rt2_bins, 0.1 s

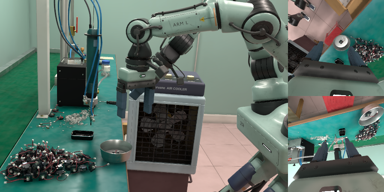R 473 -8 159, 62 -4 -78, 5 100 -1, 56. L 483 160 152, 0 0 -100, 87 50 0, 80. Camera 567 1010 451, -12 -95 -28, -99 10 7

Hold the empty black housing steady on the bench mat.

0 136 133 119 128 117 127 103 135 127 118 128 129 110 38
